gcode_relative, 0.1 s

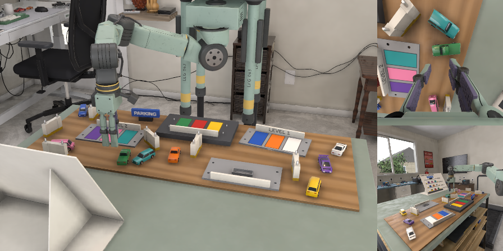R 756 -166 75, 0 0 -100, 99 14 0, 41. Base. Camera 1725 356 646, -86 -26 -45, -28 96 -1

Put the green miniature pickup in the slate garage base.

G91 G1 X0.8 Y3.2 Z-0.3 A0.1 B0.1 C-9.3 S40.6
